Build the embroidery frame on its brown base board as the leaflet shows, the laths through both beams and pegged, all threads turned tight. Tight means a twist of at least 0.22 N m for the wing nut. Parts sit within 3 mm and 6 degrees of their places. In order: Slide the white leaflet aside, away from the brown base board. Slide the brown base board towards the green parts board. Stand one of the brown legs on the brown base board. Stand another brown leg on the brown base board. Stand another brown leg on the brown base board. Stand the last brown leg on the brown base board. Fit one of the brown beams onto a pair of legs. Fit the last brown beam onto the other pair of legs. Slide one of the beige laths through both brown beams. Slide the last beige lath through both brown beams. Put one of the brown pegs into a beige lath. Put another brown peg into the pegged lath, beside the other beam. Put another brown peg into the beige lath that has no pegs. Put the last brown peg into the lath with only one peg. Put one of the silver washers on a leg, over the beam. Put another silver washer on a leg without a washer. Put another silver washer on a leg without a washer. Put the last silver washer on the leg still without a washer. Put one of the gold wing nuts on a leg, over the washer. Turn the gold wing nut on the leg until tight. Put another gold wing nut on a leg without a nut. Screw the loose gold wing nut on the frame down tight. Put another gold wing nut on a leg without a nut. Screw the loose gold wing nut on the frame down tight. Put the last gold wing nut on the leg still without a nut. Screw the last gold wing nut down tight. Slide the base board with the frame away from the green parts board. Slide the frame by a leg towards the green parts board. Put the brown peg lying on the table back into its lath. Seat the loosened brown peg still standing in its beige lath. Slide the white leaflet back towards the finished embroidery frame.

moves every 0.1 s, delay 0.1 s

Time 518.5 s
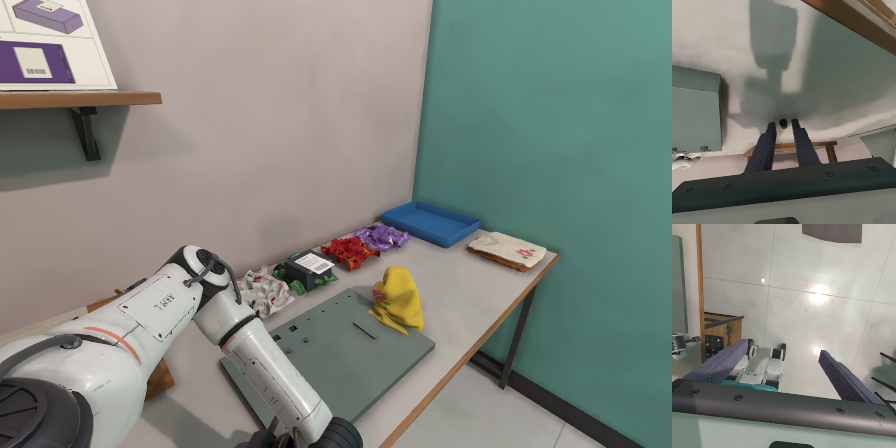C524 R590552259500600500566500425128e599497185 L450650330424561524470500405028e449564345 E549524

L500500500500500500472
hold
hold
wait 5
L498492503
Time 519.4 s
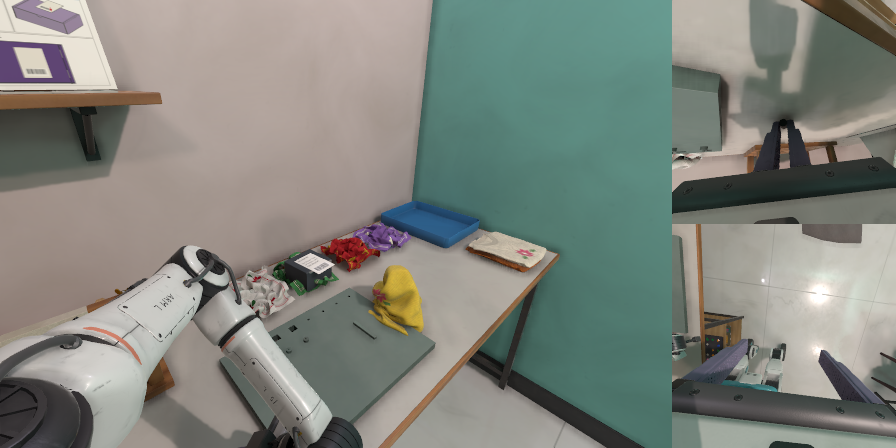C524 R590552259500600500566500425128e599497185 L450650330424561524470500405013e449564345 E549524

L495484507501499500500
L493481510504497498500
L491480512508495497500
L491480516513491494500
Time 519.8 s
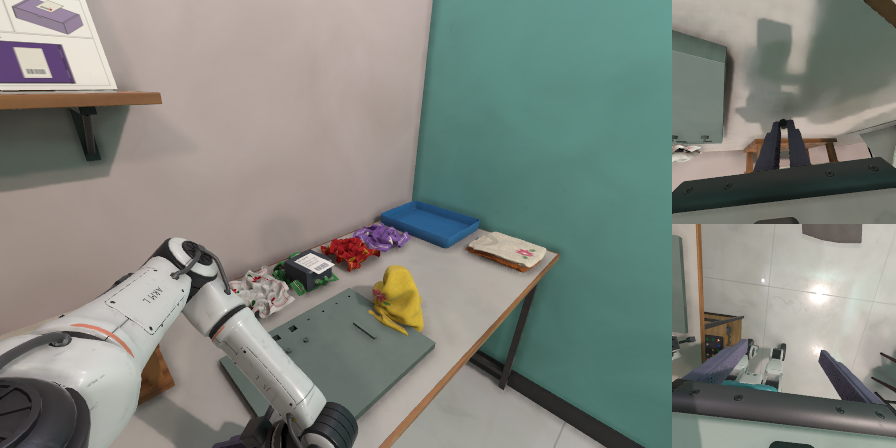C524 R590552259500600500566500425128e599497185 L448645333425562524472503404013e443560345 E549524

L491481520518487491500
L490481522520485490500
L490481522521485489500
L490481522521484488500
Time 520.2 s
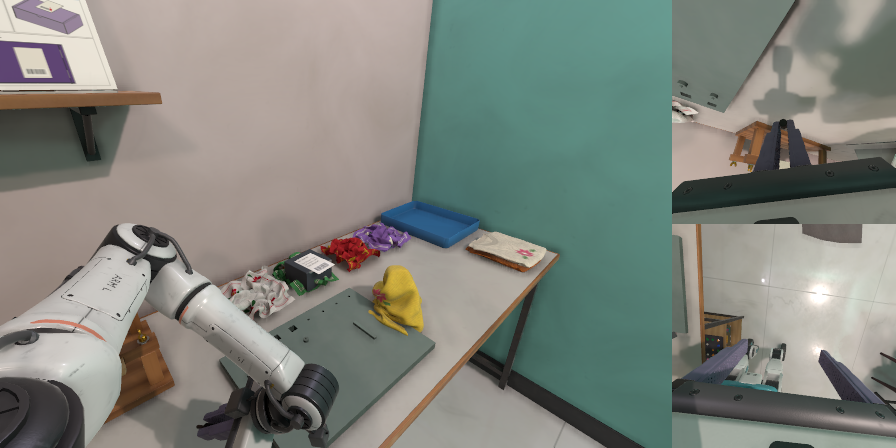C524 R590552259500600500566500425128e599497185 L443635343429565527495533406013e426552341 E549524

L490481523521483488500
L489481522521483488500
L489482520521483488500
L488482518520483488500
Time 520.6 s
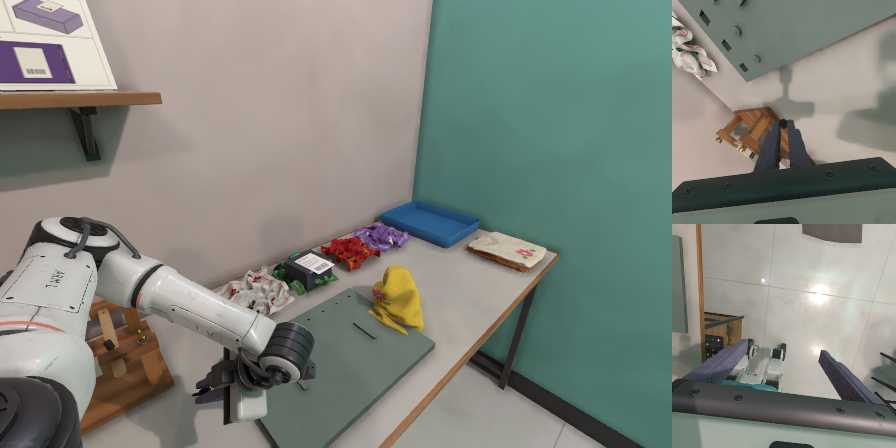C524 R590552259500600500566500425128e599497185 L438626352435569530527559424013e413548334 E549524

L486483517519483487500
L483484514519483487500
L482484512519482487500
Re500500501 L481485510518482486500e472500469
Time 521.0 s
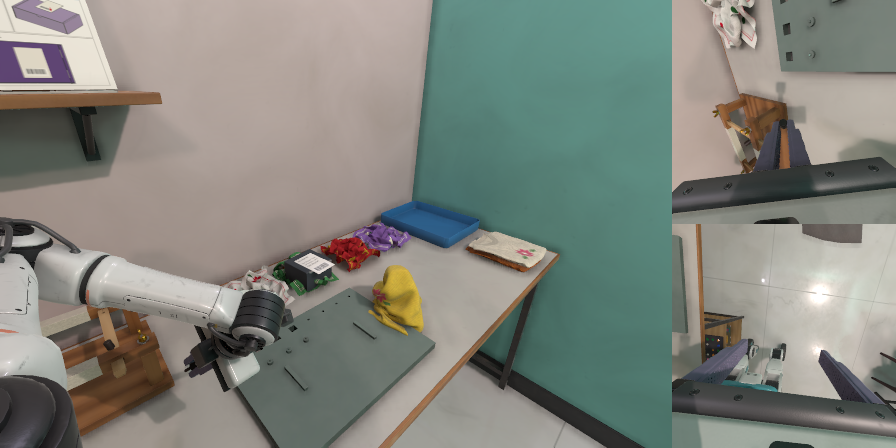C524 R590552259500600500566500425128e599497185 L432619359440572534557569455013e401545323 E549524

L479486507517482486500
L476487504517481486500
L474488502517481486500
L473489501517481485500e478506455
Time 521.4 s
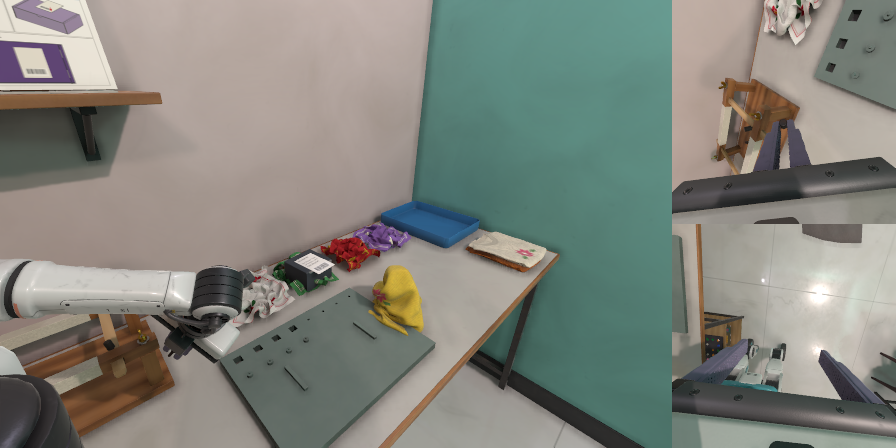C524 R590552259500600500566500425128e599497185 L423613362446575537578562488013e391546311 E549524

L473489499516481485500e480511452
L472489497516481485500
L471489497516481485500
L471489498515480484500
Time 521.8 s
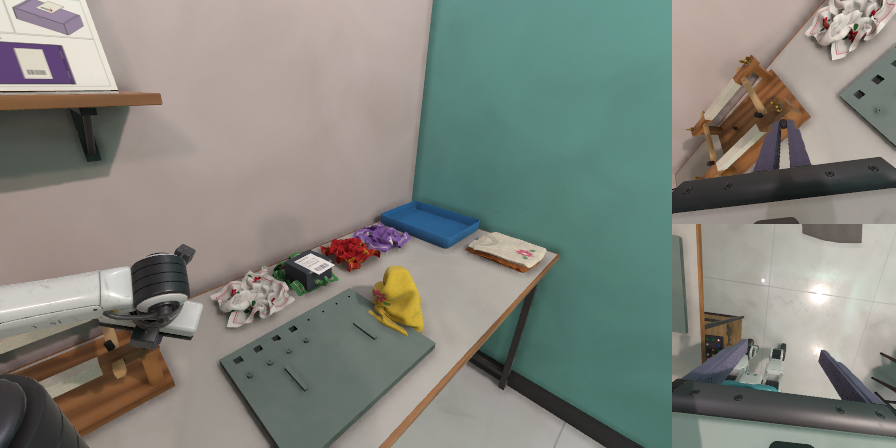C524 R590552259500600500566500425128e599497185 L411609361452577541588540526013e383550290 E549524

L471489498514481484500
L474491498512483486500e500519463
L478492498510485489500
L486495498506490493500
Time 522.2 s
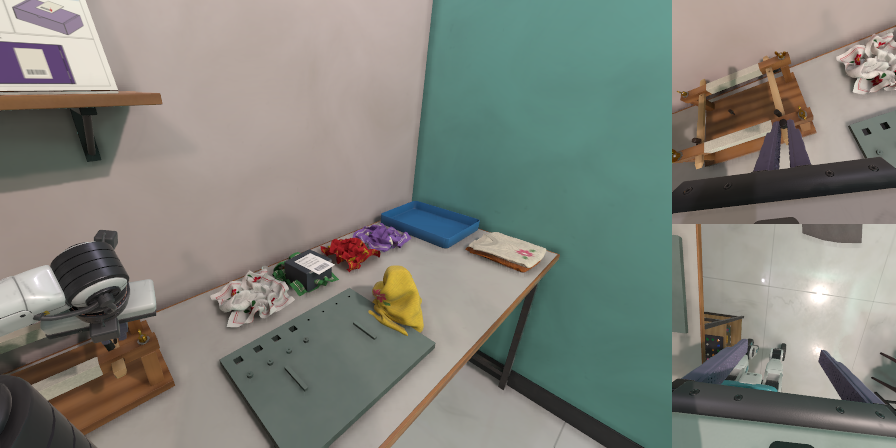C524 R590552259500600500566500425128e599497185 L398603360459579545580507559013e381558268 E549524

L493497499503495496500
L497499500
L499500500500499500500
hold
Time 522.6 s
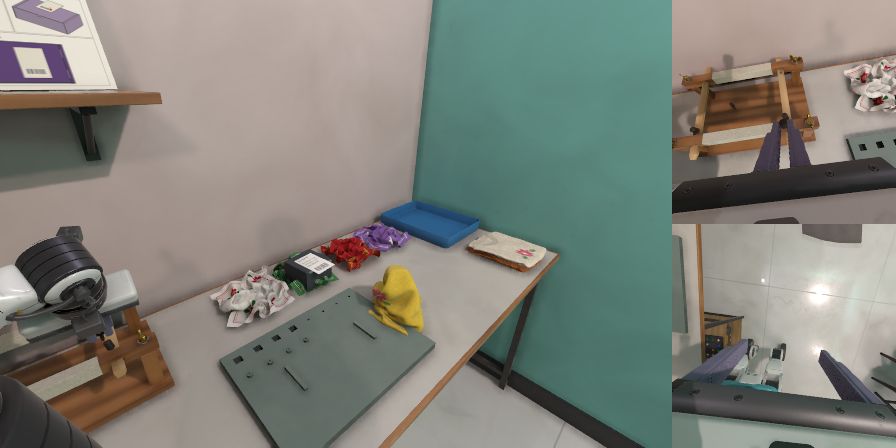C524 R590552259500600500566500425128e599497185 L394602360460579546576500565013e382559266 E549524

L500500500500500500500
L499500501
L494500507
L489500515
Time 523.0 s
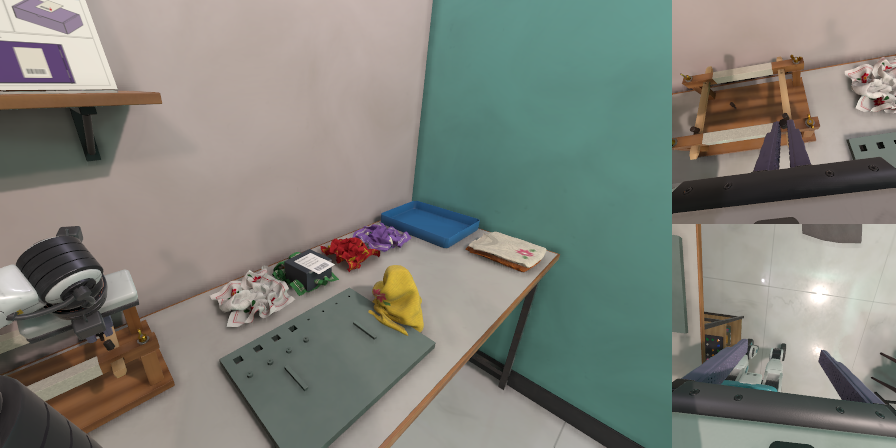C524 R590552259500600500566500425128e599497185 L394602360460579546576500566013e381559267 E549524

L482501523e500501513
L476502528e500502514
L475501531e500500517
L475501532501500500500e501499520
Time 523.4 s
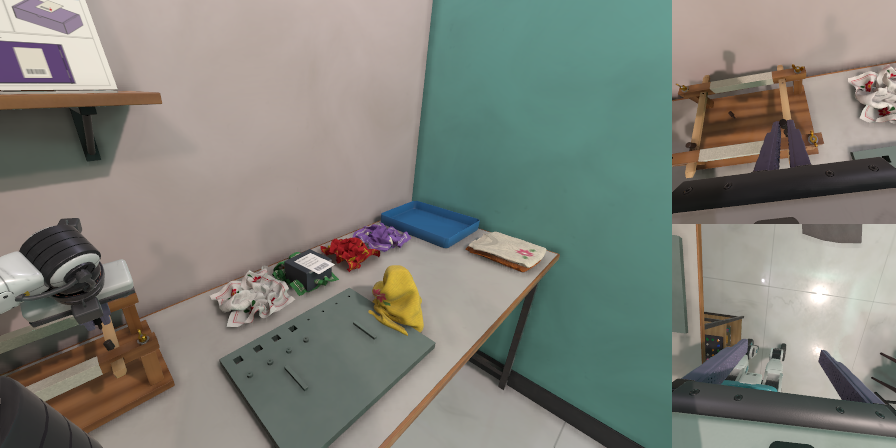C524 R590552259500600500566500425128e599497185 L386603369460580545576501566013e381559271 E549524

L474502532e501498519
L474503530e502498520
L478505527e502499517
L481507523e503500518
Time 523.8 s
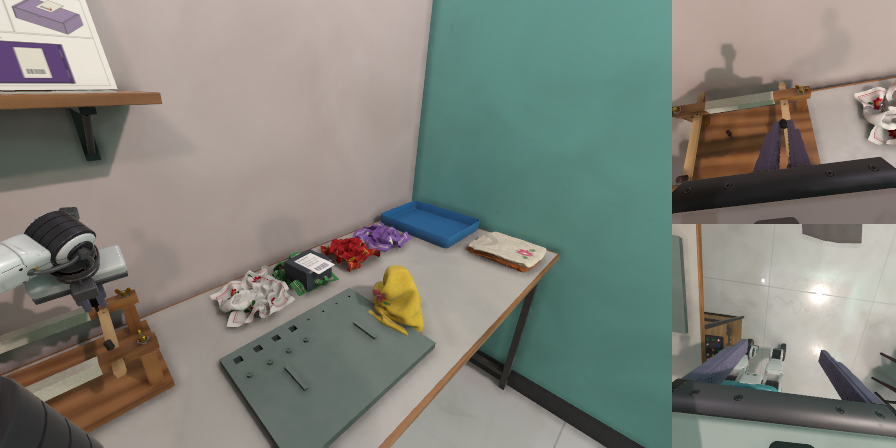C524 R590552259500600500566500425128e599497185 L375604383460580545575500566013e382558281 E549524

L483508520e503501515
L485509518
L487510517
L487510516
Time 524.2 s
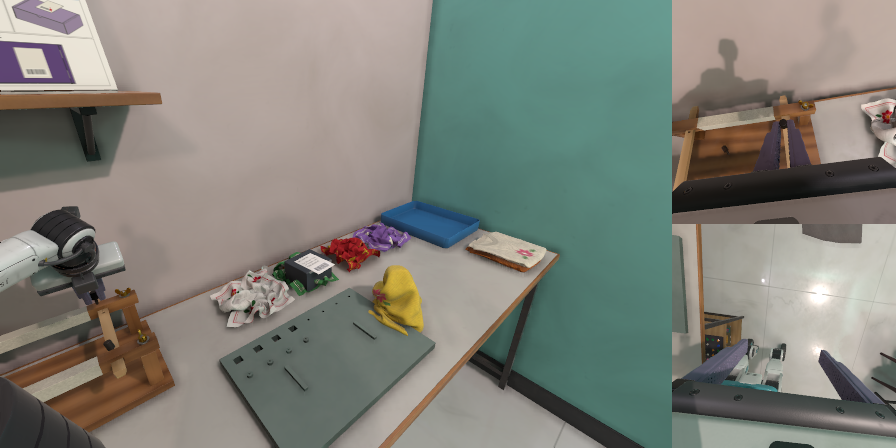C524 R590552259500600500566500425128e599497185 L367608394460580546575500566013e383558289 E549524

L489509514
L491508511
hold
L499501501500499500500
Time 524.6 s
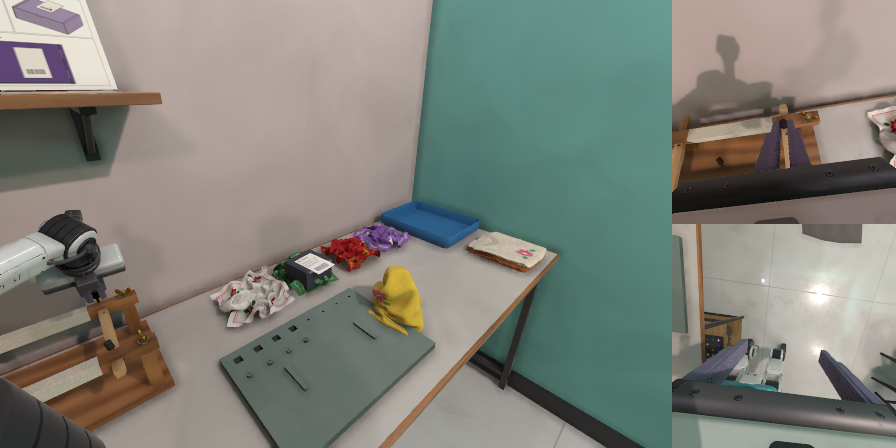C524 R590552259500600500566500425128e599497185 L362612399460579546575500566013e385558293 E549524

hold
hold
L502502498
L505504496
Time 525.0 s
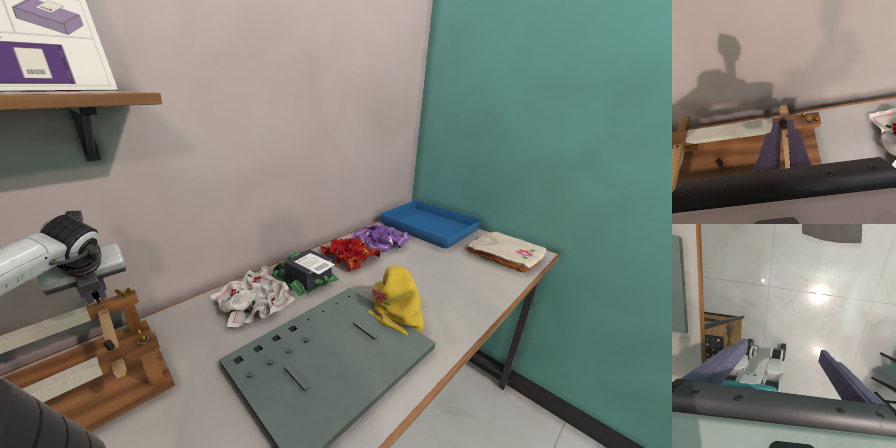C524 R590552259500600500566500425128e599497185 L362612399460580545575500566013e385558293 E549524

L505505495
L503505496e500506496
L501505498e500504497
L501505499e500502499
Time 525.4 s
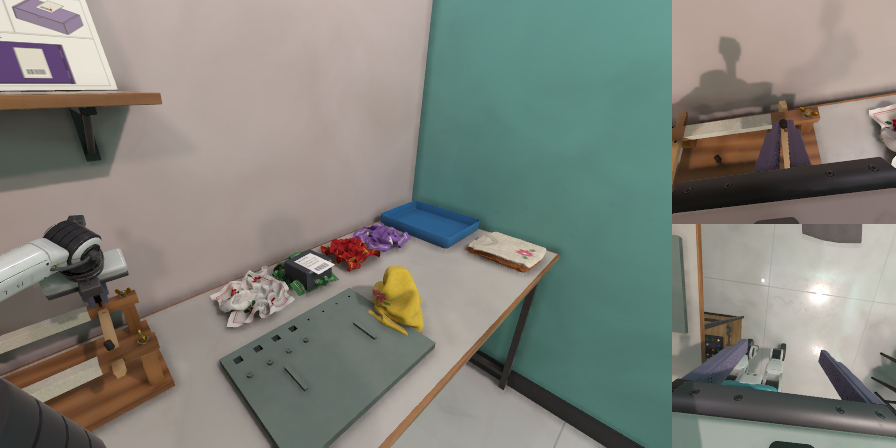C524 R590552259500600500566500425128e599497185 L364614397460579545575500566013e384559292 E549524

L501505500
L501504500
L500502500
hold
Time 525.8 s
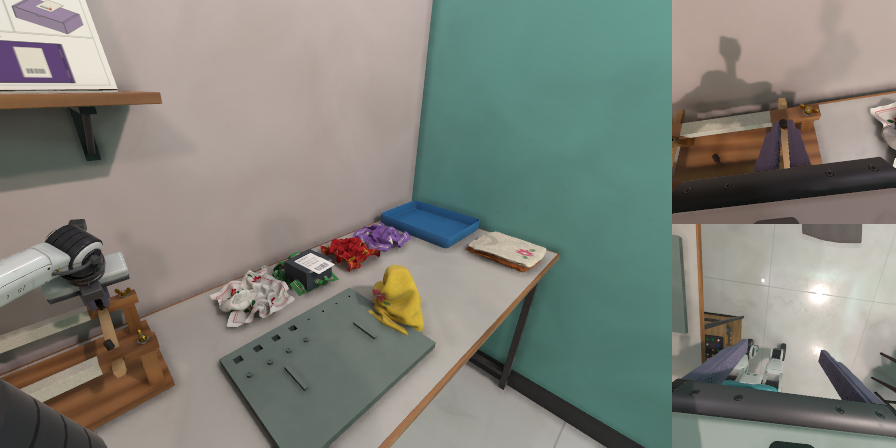C524 R590552259500600500566500425128e599497185 L364616397460580545575500566013e384559292 E549524

hold
L500501500
L500502500
L500503500
L500504500
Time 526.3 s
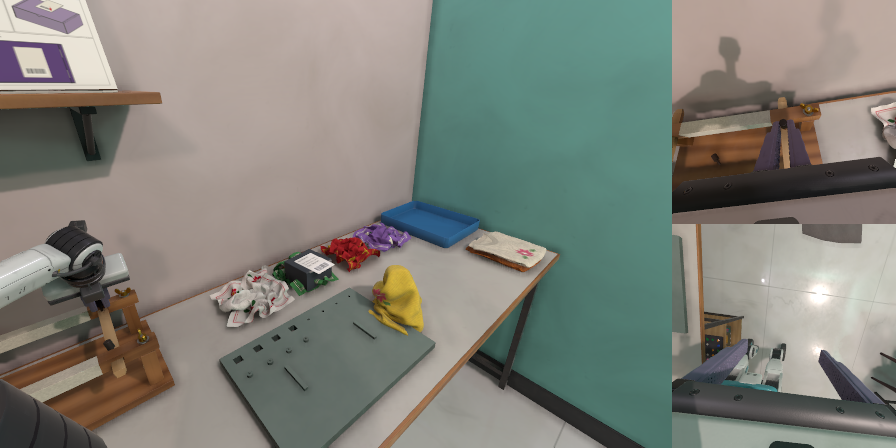C524 R590552259500600500566500425128e599497185 L364616397460580545575500566013e384559292 E549524

L500504500
L500504500
L500505500
L500505500
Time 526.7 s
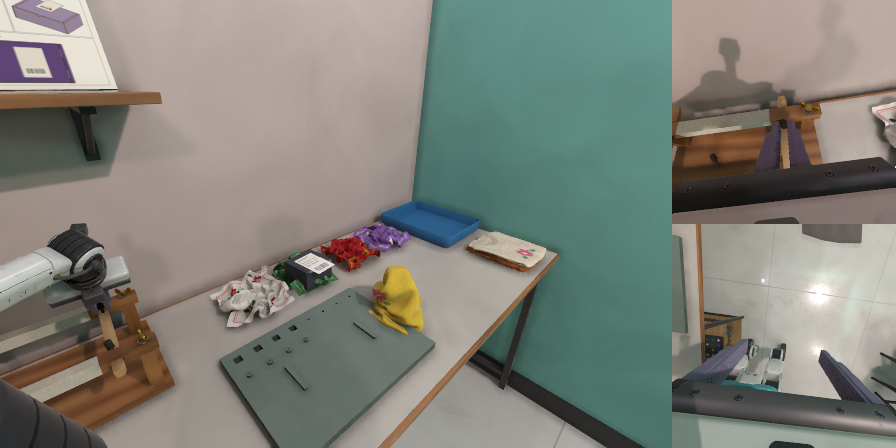C524 R590552259500600500566500425128e599497185 L364618397460579545575500566013e384560292 E549524

L500504500
L500504500
L500504500
hold
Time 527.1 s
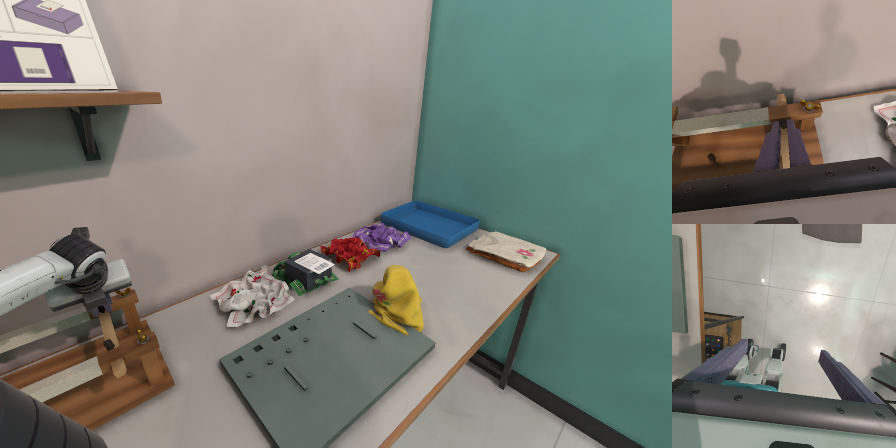C524 R590552259500600500566500425128e599497185 L364620397460579545575500566013e385560292 E549524

hold
L499500500
L499500501
hold
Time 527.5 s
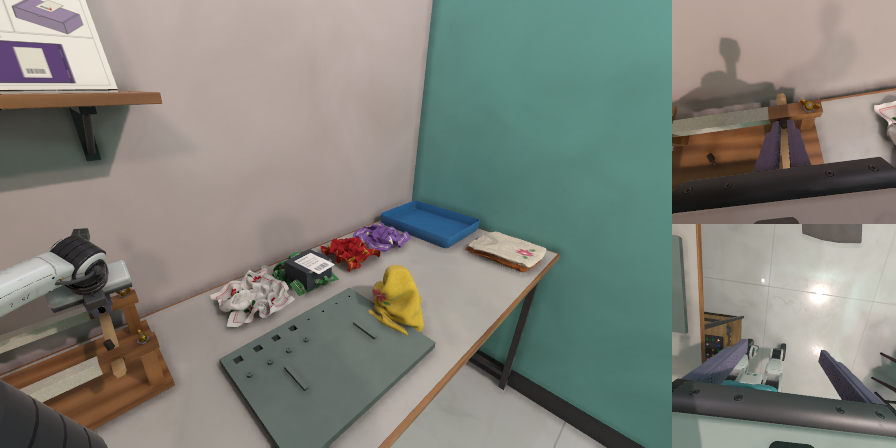C524 R590552259500600500566500425128e599497185 L364620397460580545575500566013e385560292 E549524

L499500501
L499500501
L498500501
L498500501
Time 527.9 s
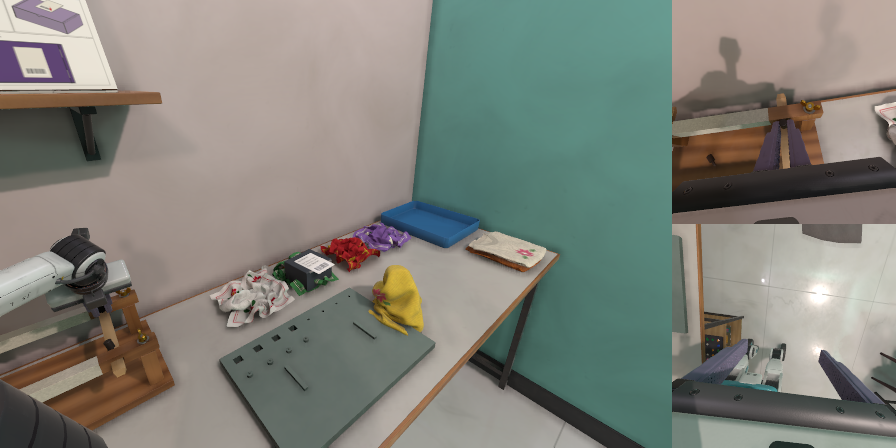C524 R590552259500600500566500425128e599497185 L364620398460580545575500566013e385560292 E549524

L499500501
hold
hold
L499500500500500500511
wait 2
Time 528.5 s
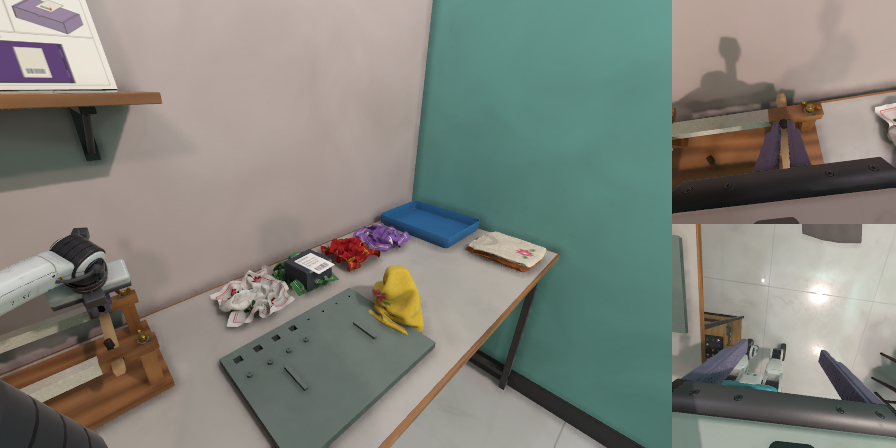C524 R590552259500600500566500425128e599497185 L363620398460580545575500566013e385560293 E549524

L500500500
hold
hold
L501495499
L502490497500500500506
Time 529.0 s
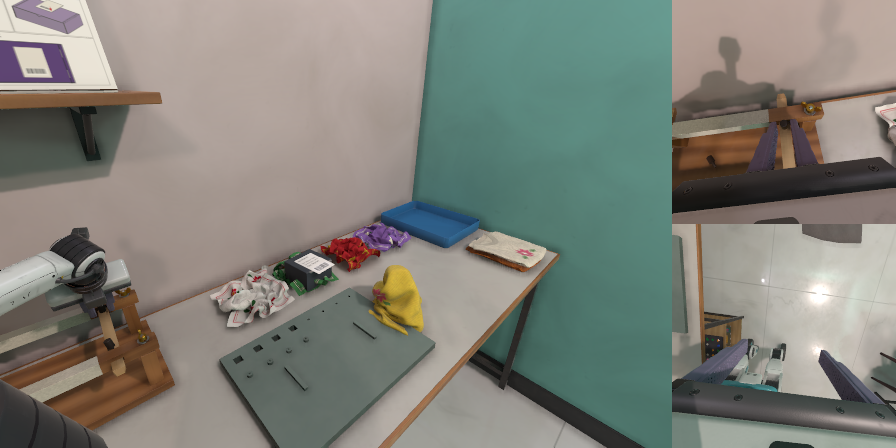C524 R590552259500600500566500425128e599497185 L363620398460580545575500566024e385560293 E549524

L503488496
L504486496e499500495
L506481493e498499493
L511475489499500499500e497496492
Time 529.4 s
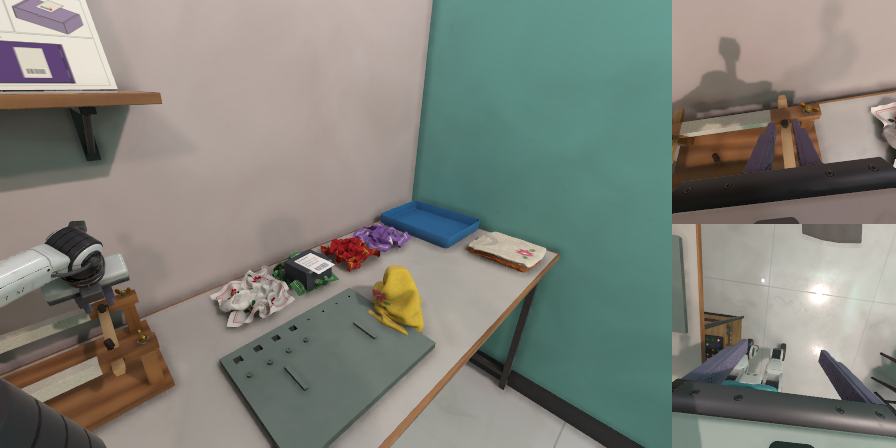C524 R590552259500600500566500425128e599497185 L365614396460580545575500566030e384559290 E549524

L517476480496500497500e497495492
L523481472492500494500e497495491
L527492467489500490500e498496494
L529501465487500489500e499499496
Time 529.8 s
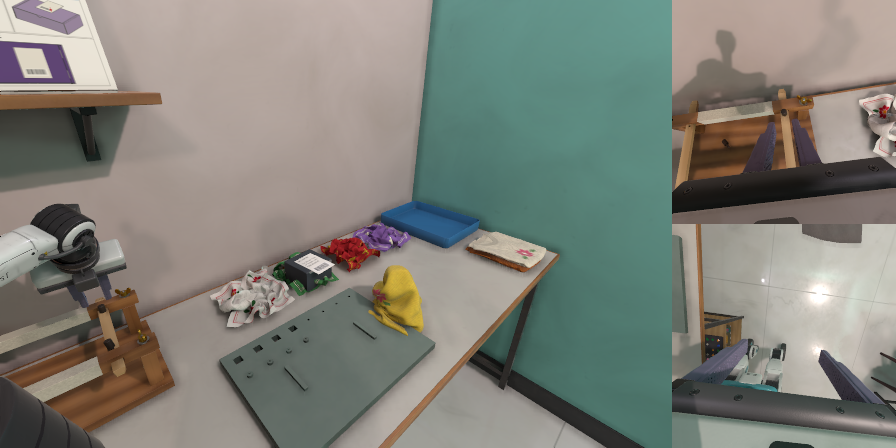C524 R590552259500600500566500425128e599497186 L373605386465585539575500566030e383557286 E549524

L529505465487500489500
L527506467487500489500
L520505475490500491500
L513503485493500494500
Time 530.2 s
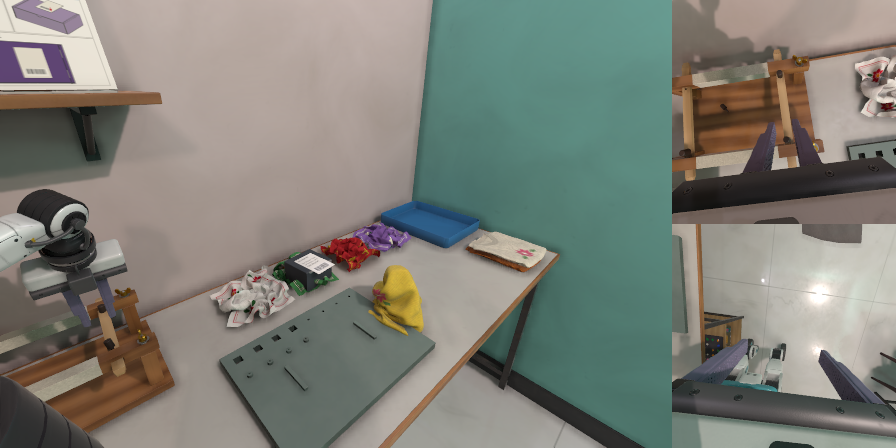C524 R590552259500600500566500425128e599497185 L384606373478595524575500566030e382557284 E549524

L506502492
hold
hold
hold
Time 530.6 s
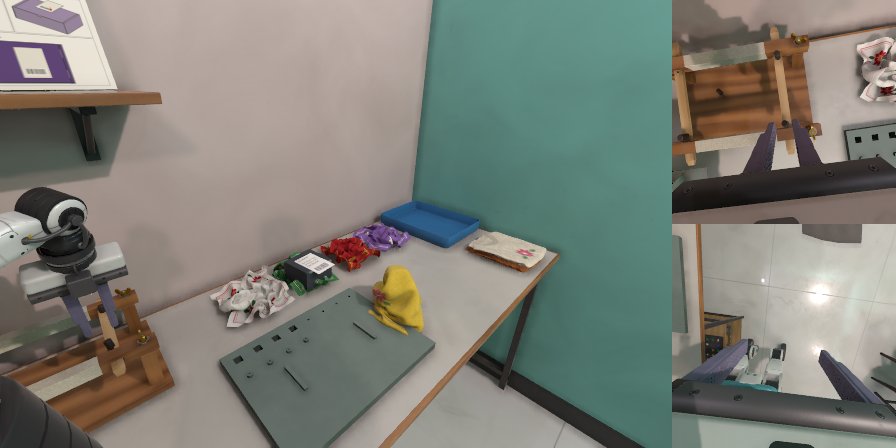C524 R590552259500600500566500425128e599497185 L387607369483597519575500566030e382556284 E549524

L500501500499501499504
L500502500499503499500
L501503501498508500500e501504502
L501505500497512500500
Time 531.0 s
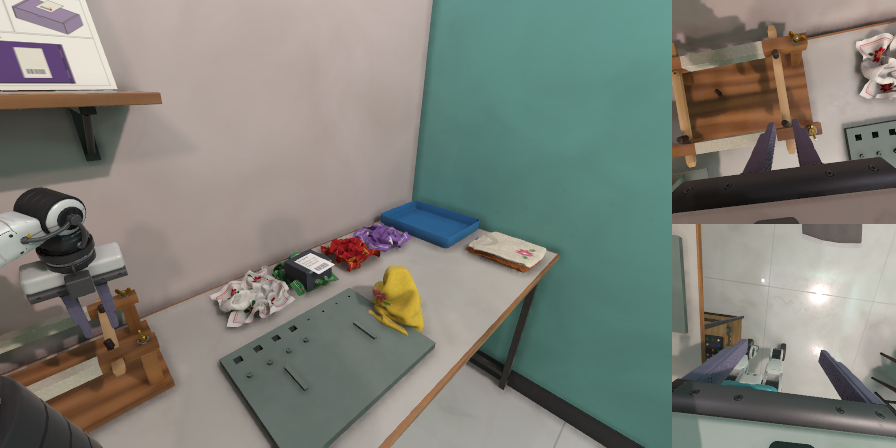C524 R590552259500600500566500425128e599497185 L387608369485597518578500563030e382556284 E549524

L501506501497514499500
L500507500497516499500
L501507500497517499500
L501507500497517498500
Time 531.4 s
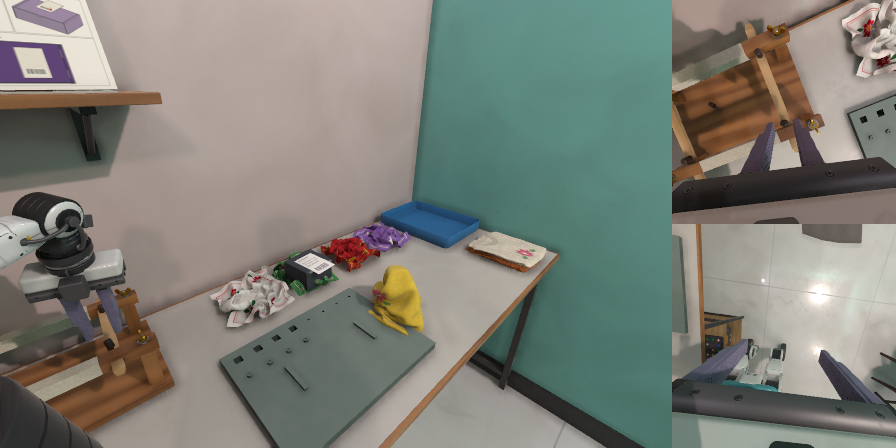C524 R590552259500600500566500425128e599497185 L388611369490598516591502541034e382556285 E549524

L501507500497517498500
L501507501497517498500e501502503
L501507501498516499500e501503503
L501508500498514499500e501503503
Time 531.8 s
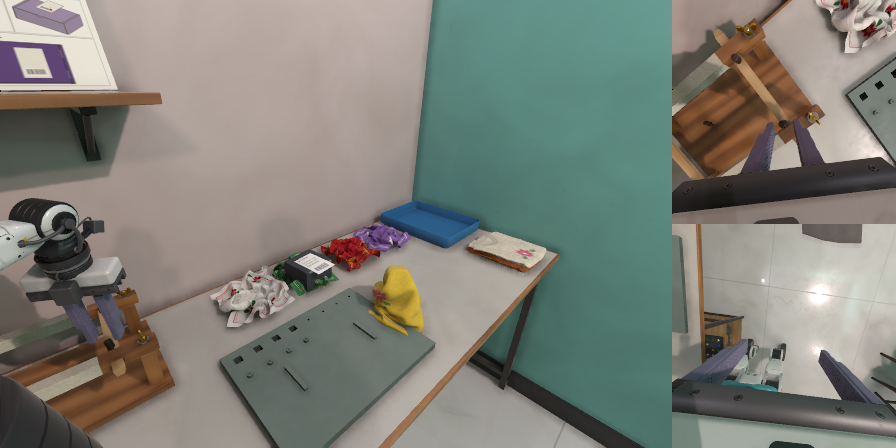C524 R590552259500600500566500425128e599497185 L388614369497599513599501516034e383556286 E549524

L501508500499509499500e501503502
L501508500500504499500e500501500
L499509500500502500500e500501499
L499508500
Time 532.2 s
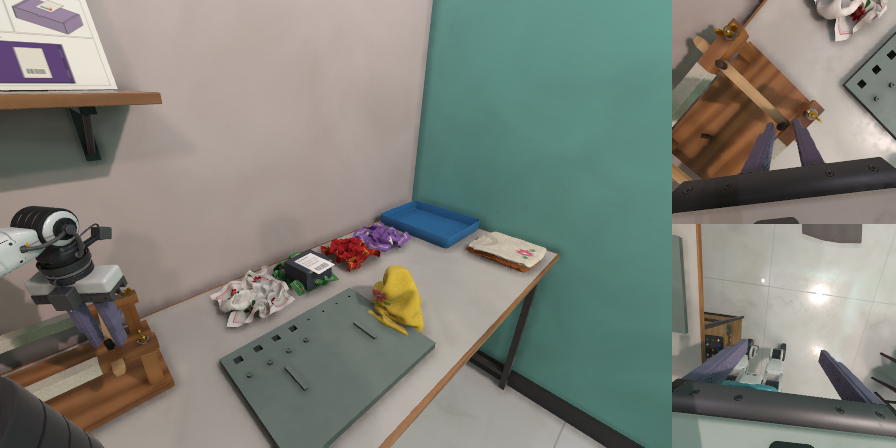C524 R590552259500600500566500425128e599497185 L388618369499599512600500506034e383557286 E549524

L500505500
hold
hold
hold
L500500500500500500490
